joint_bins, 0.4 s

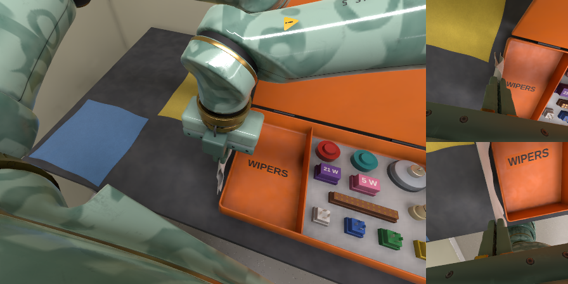R joints 120 -9 -102 103 -97 85 -107, 313 107 181, 0 0 -100, 16 -99 0, 2. L joints 110 32 -101 99 130 -101 105, 499 136 180, -1 0 -100, 16 -99 -1, 2. Torso joints 292. Base. Head 29 57. Camera 146 32 514, 47 26 -84, 48 -88 0

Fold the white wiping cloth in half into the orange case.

128 128 128 127 128 128 128 2 128 128 128 128 128 128 128 0 128 136 99 128 128 128
